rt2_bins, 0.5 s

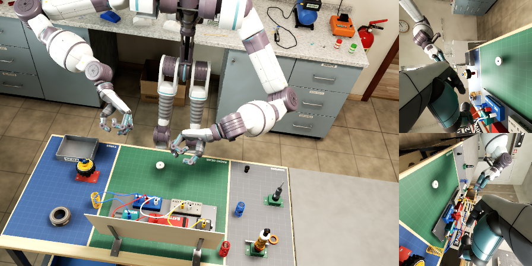R 570 -216 207, 81 -11 -58, 14 99 1, 12, tips 24 36 133, 26 81 135, 9 54 93. L 636 58 184, 71 -42 -57, 50 86 -1, 12, tips 24 -35 134, 26 -81 136, 9 -54 92. Base. Camera 1475 116 1293, -67 0 -74, -10 99 10

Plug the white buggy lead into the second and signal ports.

0 128 128 128 128 128 128 230 128 128 128 128 128 128 128 128 128 116 132 140 130 126 135 230 128 128 128 128 128 128 128 128 128 128 128 128
